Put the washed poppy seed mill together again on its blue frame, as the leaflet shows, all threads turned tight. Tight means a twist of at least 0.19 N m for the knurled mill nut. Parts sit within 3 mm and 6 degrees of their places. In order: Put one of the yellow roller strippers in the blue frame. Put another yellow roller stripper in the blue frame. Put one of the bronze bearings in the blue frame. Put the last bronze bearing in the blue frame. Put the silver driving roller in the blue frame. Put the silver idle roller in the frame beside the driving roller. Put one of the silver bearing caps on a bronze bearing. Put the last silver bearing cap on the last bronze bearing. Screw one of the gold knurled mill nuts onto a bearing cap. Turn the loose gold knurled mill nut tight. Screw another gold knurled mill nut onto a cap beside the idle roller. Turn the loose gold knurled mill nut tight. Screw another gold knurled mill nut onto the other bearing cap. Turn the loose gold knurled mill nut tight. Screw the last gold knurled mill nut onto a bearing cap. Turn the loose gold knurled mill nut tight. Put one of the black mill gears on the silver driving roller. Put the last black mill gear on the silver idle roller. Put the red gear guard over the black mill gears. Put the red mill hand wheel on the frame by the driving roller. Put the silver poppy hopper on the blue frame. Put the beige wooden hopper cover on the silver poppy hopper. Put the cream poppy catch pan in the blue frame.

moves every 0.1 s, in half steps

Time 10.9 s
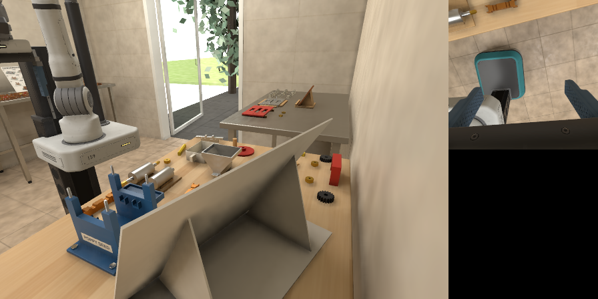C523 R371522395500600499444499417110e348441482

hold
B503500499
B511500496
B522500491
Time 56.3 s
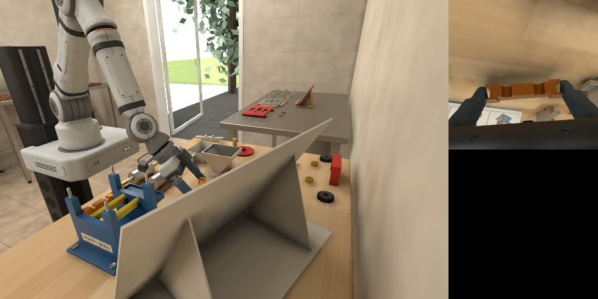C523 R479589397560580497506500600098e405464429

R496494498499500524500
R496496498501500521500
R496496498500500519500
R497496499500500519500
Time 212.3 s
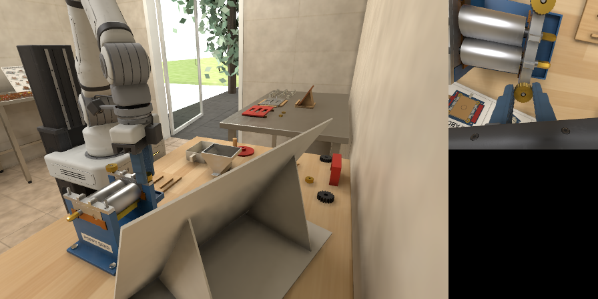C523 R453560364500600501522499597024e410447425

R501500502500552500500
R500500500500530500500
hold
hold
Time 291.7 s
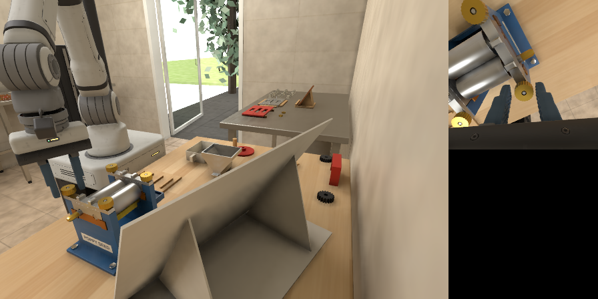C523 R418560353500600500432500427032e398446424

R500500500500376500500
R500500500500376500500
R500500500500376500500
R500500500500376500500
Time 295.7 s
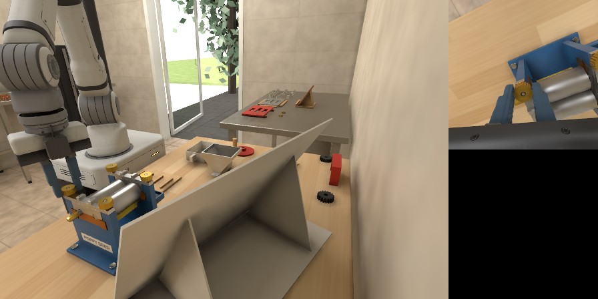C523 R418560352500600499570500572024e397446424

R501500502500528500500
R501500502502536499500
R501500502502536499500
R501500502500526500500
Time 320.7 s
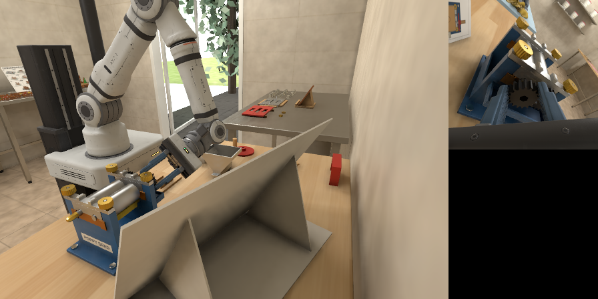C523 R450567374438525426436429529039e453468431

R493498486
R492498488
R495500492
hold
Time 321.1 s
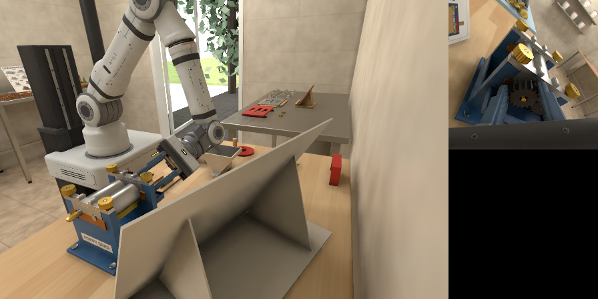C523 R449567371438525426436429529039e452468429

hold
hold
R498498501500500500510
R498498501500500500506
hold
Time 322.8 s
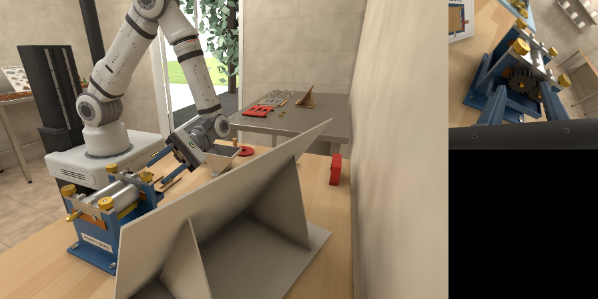C523 R455565380438526426436428528045e453466435

R587480553526492495540
R603484547535488491540
R608490544539486491540
R612494539539482491540
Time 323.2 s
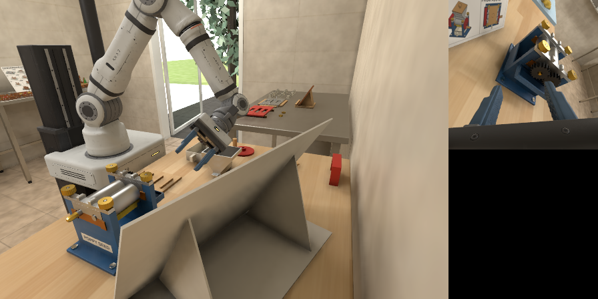C523 R474562390445545429431428508061e450463443

R612496539539480491540
R613498538540478488540
R615500537540478488500
R617500536537476488500
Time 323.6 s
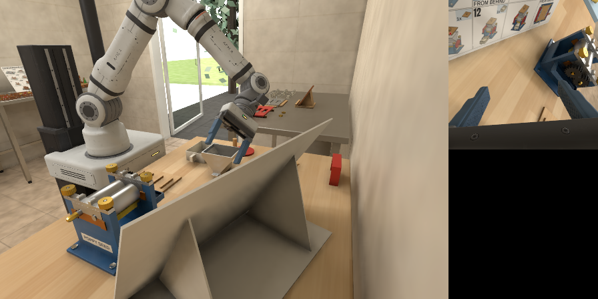C523 R497561397460567437427435478097e451463445

R617502536534474487500
R617502536533472485500
R616504534532472484500
R617506533531470482500
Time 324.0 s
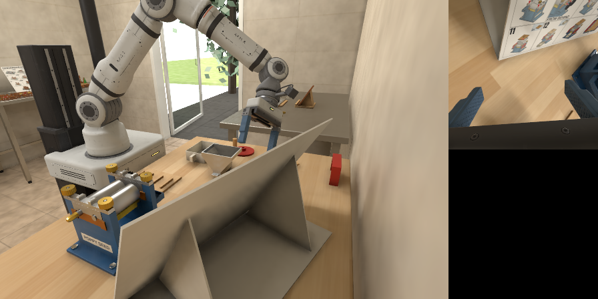C523 R521561404478583449428451451110e455466445

R620506534531470482500
R620506534530468480500
R621506531527468480500
R618508530526468478500
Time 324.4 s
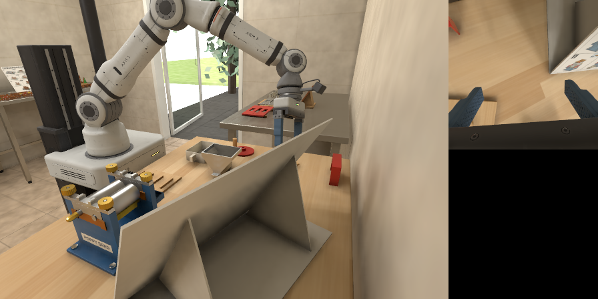C523 R545562411499593464436472428110e461472444

R618510530523468477500
R618514530521468474500
R618518530520470475500
R613524526516476480500
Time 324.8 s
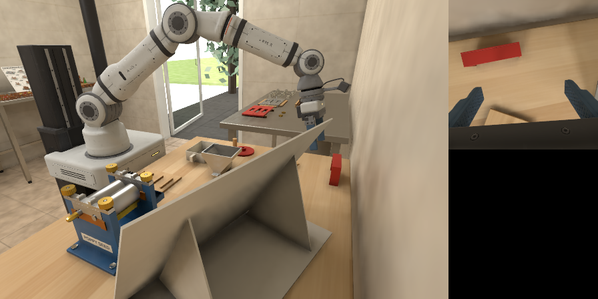C523 R569564417520596481451493413110e469482442

R602532521509482485500
R571540513505490490500
R538540504
R512526497
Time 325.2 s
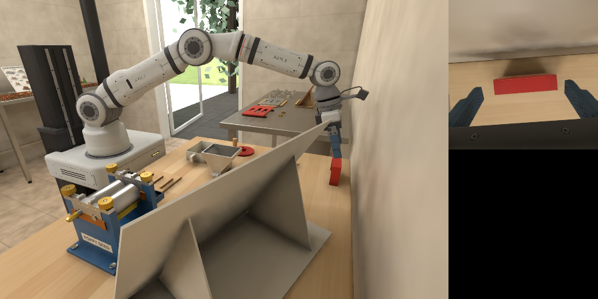C523 R584570420528595487458500409110e478497441

R503512498
hold
hold
hold
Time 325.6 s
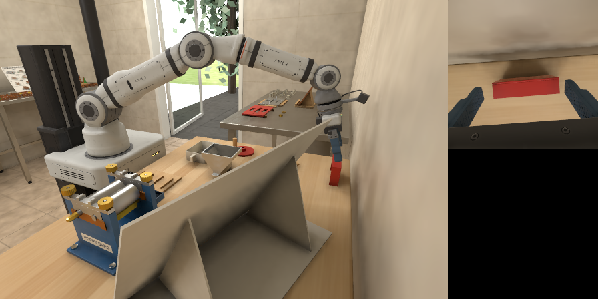C523 R585572420528595487458500409110e478498441

R506512494
R509526492
R511546491
R508552495
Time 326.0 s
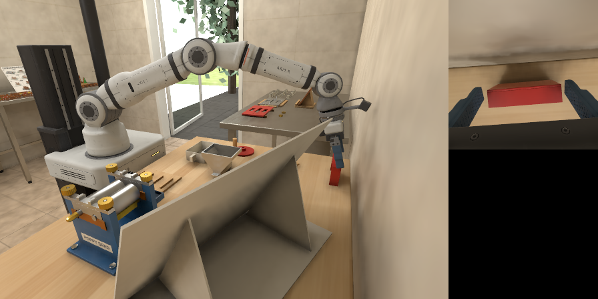C523 R587578418528595487458500409110e480502440

R505544497
R503530498
R503514498
hold
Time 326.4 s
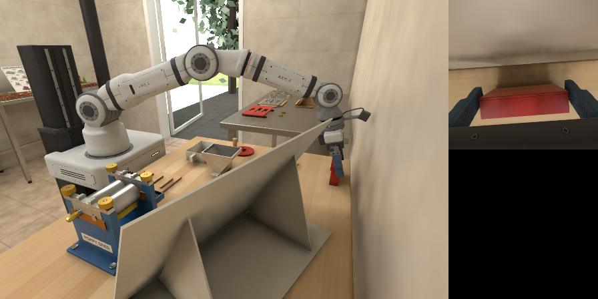C523 R587584418528595487458500409110e482506440

hold
R498498501500500500460
R498498501500500500460
R500500500500500500460
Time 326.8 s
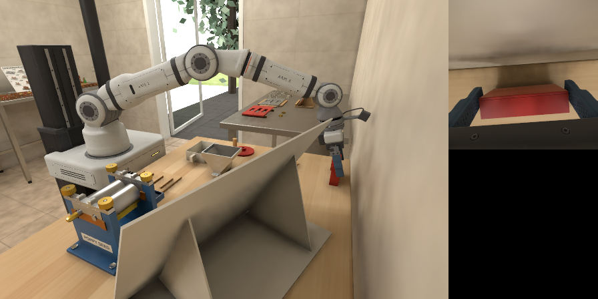C523 R587584418528595487458500409105e482506440

hold
R500500500500500500490
R500500500500500500490
R500500500500500500490
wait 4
R497482499
R491462497500498500500
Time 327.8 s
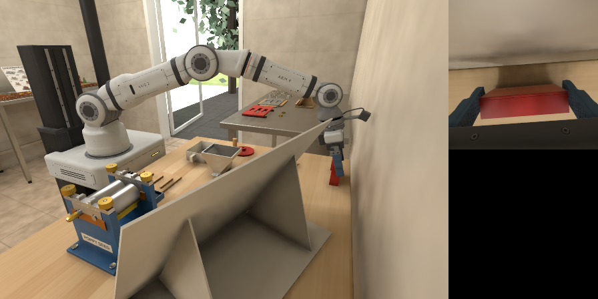C523 R587583418528595487458500409103e482506440

R465444490498494501500
R435442481499488503500
R409446474501478504500
R398454471500468507500
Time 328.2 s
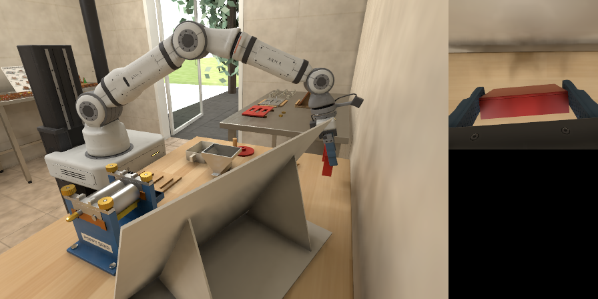C523 R576572415528595489466499406103e473489438

R392460470499462510500
R390464471501462509500
R389466470500462507500
R389468470502460506500
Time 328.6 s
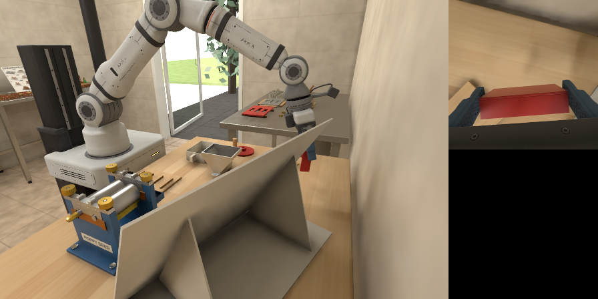C523 R554565409526596496492498400103e458471435

R389470470502460506500
R388472468502460506500
R388474468501460504500
R387474469502460503500
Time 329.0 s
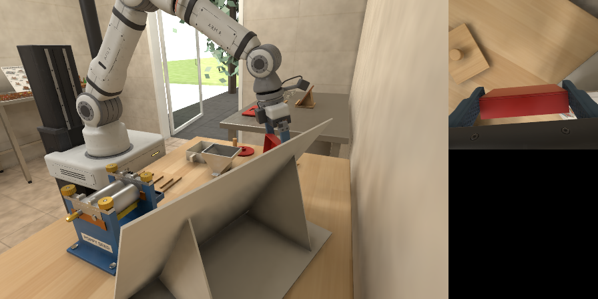C523 R531560404523597503520498402103e442459433

R387476469502460503500
R388476468502460503500
R388478468504460502500
R388480468503460501500
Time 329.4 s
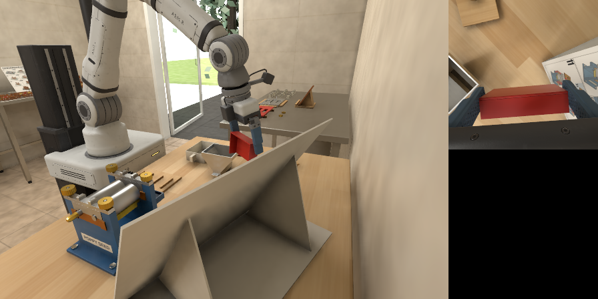C523 R508555398520597511546500411103e428451432

R387482469504460499500
R387482469504460499500
R388482468503460498500
R388484468503460498500
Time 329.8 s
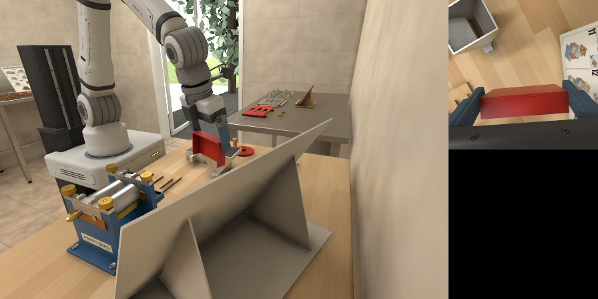C523 R485552392518597518569501428103e415447432

R388486468505460497500
R387490466505462497500
R386494465505464497500
R388502468503470498500
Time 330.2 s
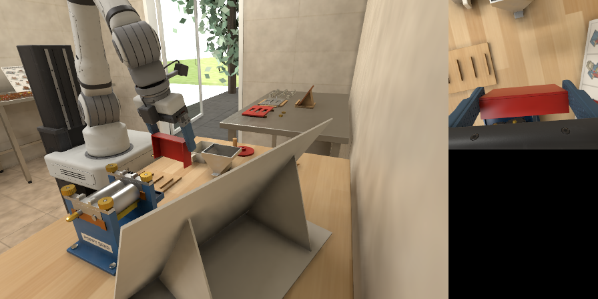C523 R462550386515596526585500448103e405444433

R402524471502480499500
R425546477502490499500
R457556485
R484552494
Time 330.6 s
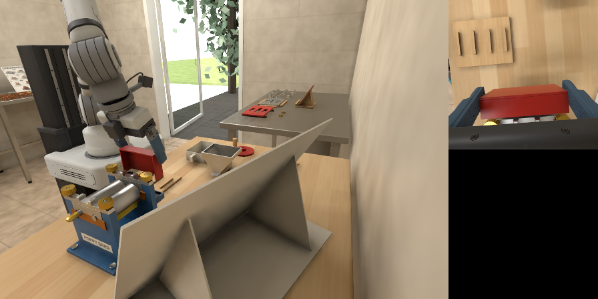C523 R447557382514595528590500456103e403445429

R499532498498498501500
R502512499
hold
hold
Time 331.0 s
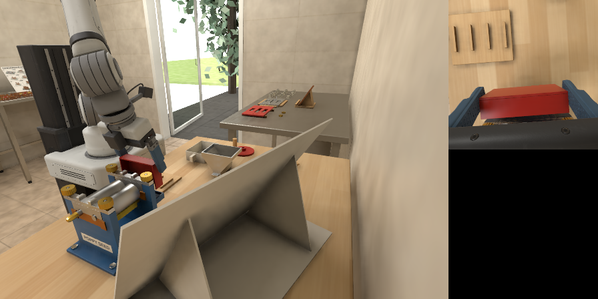C523 R446561382513595528590500457103e404446427

R496508491
R492516481
R493522483500502500500
R499522491498502501500
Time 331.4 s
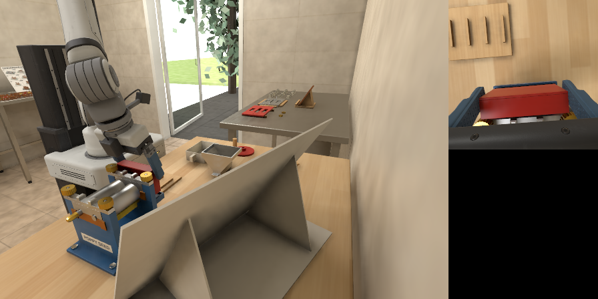C523 R445565379514595528590500457103e405447424

R500520500
R500518500
R500516500
hold
